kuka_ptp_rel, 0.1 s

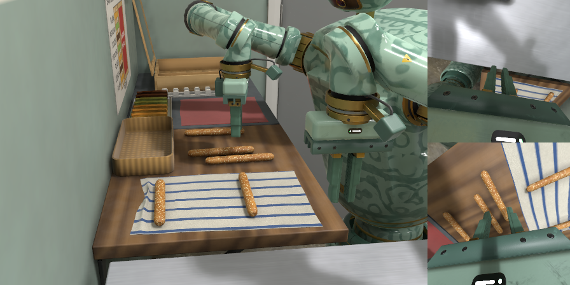R joints 129 24 -92 115 -104 107 -95, 434 -52 86, -1 1 -100, 47 88 0, 35. L joints 128 73 -85 121 160 -137 -4, 436 337 122, 0 0 -100, 95 -30 0, 12. Torso joints 155. Base. Camera 810 809 448, -32 -86 -39, -93 36 -2

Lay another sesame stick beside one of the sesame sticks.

R: PTP_REL {A1 -0.05, A2 -0.91, A3 -0.31, A4 -0.03, A5 0.10, A6 -0.48, A7 -3.59}
L: PTP_REL {A1 0.19, A2 0.11, A3 -0.03, A4 -0.14, A5 0.28, A6 -0.31, A7 0.01}
